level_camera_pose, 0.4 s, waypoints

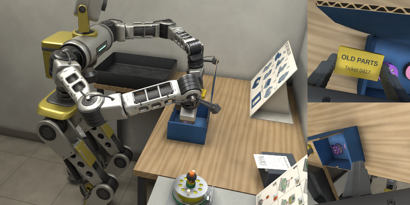R 144 578 970, 14 82 56, -20 57 -79, 0. L 228 654 1329, 22 97 -6, -27 0 -96, 72. Base. Camera 775, 1 47 88, 100 -3 0
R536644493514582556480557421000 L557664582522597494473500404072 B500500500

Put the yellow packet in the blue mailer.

R536645493 L556666557522597494475500403051
